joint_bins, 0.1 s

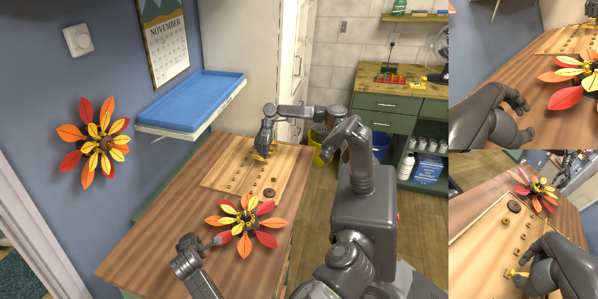R joints 120 67 -105 81 132 -84 -79, 497 -366 65, 0 -1 -100, -1 100 -1, 7, tips 15 31 124, 16 62 126, 6 43 74, -10 40 66, -21 40 60. L joints 66 63 -39 100 102 -65 -6, 533 248 63, -8 -37 -93, -78 60 -17, 26, tips 15 -26 124, 24 -68 126, 6 -67 125, -10 -40 66, -21 -39 60. Torso joints 146. Base. Camera 145 752 920, 38 -73 -57, -90 -42 -6

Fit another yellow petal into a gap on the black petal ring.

128 128 128 128 128 128 128 18 128 128 128 128 128 128 128 128 128 128 128 128 128 128 128 128 128 128 128 128 128 128 70 128 128 128 128 128 128 128 128 128 128 128 128 128 128 128 128 128 128 128
